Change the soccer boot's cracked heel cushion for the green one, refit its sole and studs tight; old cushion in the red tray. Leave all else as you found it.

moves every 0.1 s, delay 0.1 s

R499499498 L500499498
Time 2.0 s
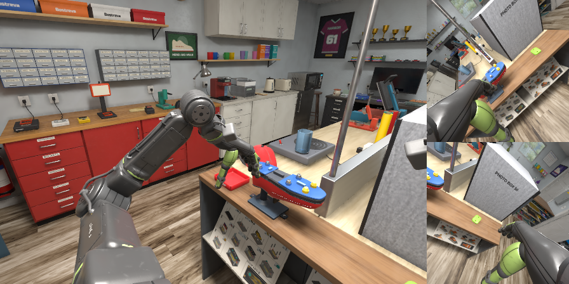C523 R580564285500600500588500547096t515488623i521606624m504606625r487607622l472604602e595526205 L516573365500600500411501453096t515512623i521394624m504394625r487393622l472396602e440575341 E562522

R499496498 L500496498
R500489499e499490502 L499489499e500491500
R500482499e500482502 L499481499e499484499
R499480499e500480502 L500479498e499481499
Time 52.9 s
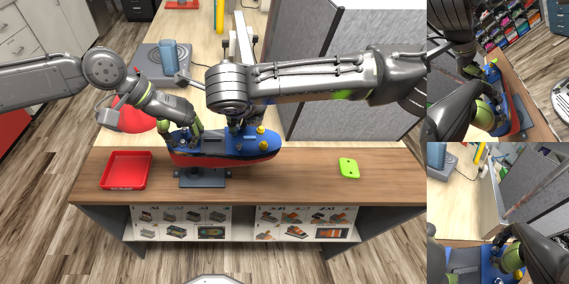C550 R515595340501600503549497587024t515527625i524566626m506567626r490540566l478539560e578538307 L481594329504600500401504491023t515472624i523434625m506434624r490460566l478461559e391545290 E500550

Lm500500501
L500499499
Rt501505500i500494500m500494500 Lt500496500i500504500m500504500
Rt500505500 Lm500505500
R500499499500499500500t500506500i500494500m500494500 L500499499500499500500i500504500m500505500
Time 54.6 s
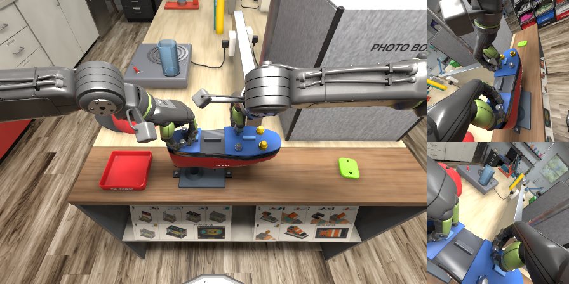C550 R515596340500600503488497599011t515534624i524561626m507559625r490540560l479540555e594539300 L480594329502600502426503433012t516466624i523439625m506439625r490460560l479460554e389539287 E500550

R501499500500464500500m499493497r500501498l500501498e521496485 L500499500500462500500t501486496i499508498r500499498l500500498
R501499500500464500500 L500499500500462500500r500499498l500499498
R500499500500464501500 L500500500500462501500t500489497i499506499m500506498
R501499500500464501500r499501499l500501499 L500500500500463501500t500491497i499504498r499499499l500499499
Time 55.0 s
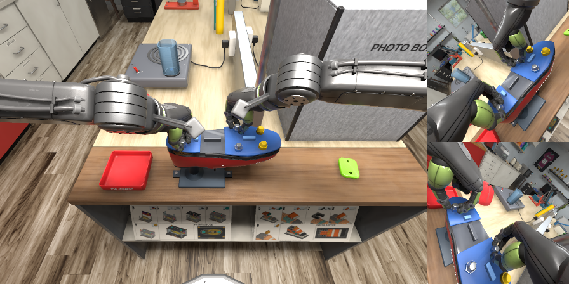C550 R515596341498600502438497578011t515534624i524561626m506558625r490541557l478541552e603539294 L481594329501600503473503404011t516466624i524440625m506440625r490459558l479459552e397538294 E500550

R501499500500465500500 L500500500500464501500t500489497e535494520
R500499501500465500500e495519506 L500500500500464501500t501487496i499505498r499499499
R499499500500463500500t500515495r500502499e490534510 L500500499500462501500t501484494i499506498m499507497r500498499e539493516
R499500500500458500500e480545516 L500500499500456501500e546478512
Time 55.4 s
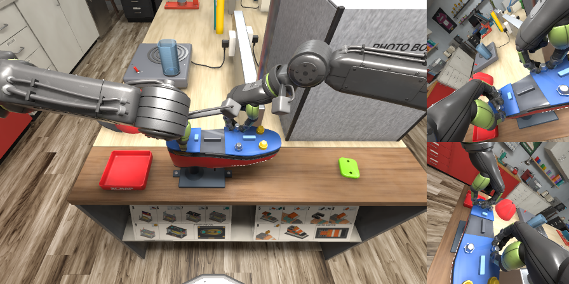C550 R515595341497600501407497536011t516534624i524561626m506558625r490542556l478542551e604544294 L481594329499600503527503404012t516467624i524441624m507440625r490458557l478458551e412536303 E500550

R499500500500454500500 L500500500500453501500t501485495e549464506
R500500499500468500500e477516514 L499499500500468501500e534473501
R499500499500487499500 L498499499500488500500
hold
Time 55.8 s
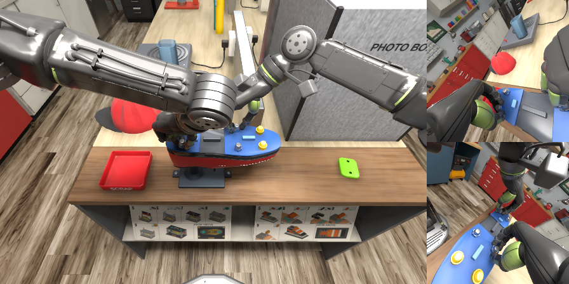C550 R515595341495600499402495481011t516534624i524561626m506558625r490543556l478542551e595557300 L481594329497600502576504435011t515467624i524441624m506440625r490457556l478458551e429525306 E500550

L499500499500500500500
hold
R500499498500500500500 Lt501488496i498504499m500506497
Lt500490497i499503499m500505498
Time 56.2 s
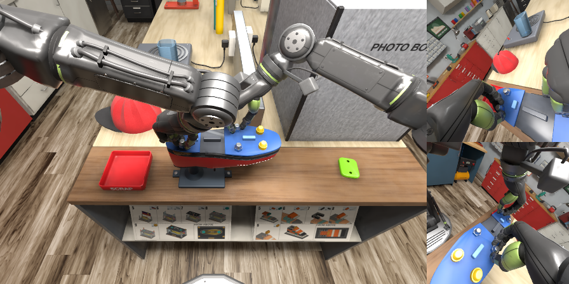C550 R515595341496600499402496478011t516534624i524561626m506558625r490543556l478542551e594557301 L481594329496600502577504437011t516467624i524441624m506440625r490457556l478458551e431525306 E500550

Rt499512496i498490497m500495498 Lt500492498m500504499
R500500499500501500500t500505499i499496499m500498499 Lt500497499i500501499m500502499e499497499
R500499499500502500500t500499500i500501500m500501500 L499499499500502499500t500501500i500499500m500499500e500493497
R500498499500506500500t500497500i500503500m500503500 L499499499500507500500t500502500i500497500m500497500e498487495
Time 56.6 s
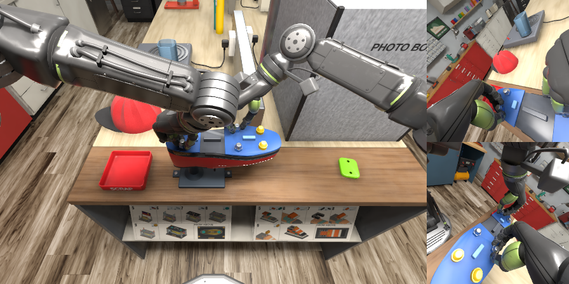C550 R515595341496600499402496479011t516534624i524561626m506559625r490543556l478542551e595557300 L481594329497600502577504436012t516468624i524440624m506440625r490457556l478458551e431524306 E500550

R500498499500513499500t500495500i500505500m500505500 L499497499500513500500t500503500i500496500m500496500
R500497499500525499500t500494500i499505499m500507500r500499502l500499503e515491491 L499496499500525500500
R500496498500536500500t500496500i499503499r500498506 L498497498500537499500i500499500
R499495498501541501500i500500499m500502500r500498504l501498506e521481486 L498497498500542499500t500501500i500499500m500498500r500501502l500501501
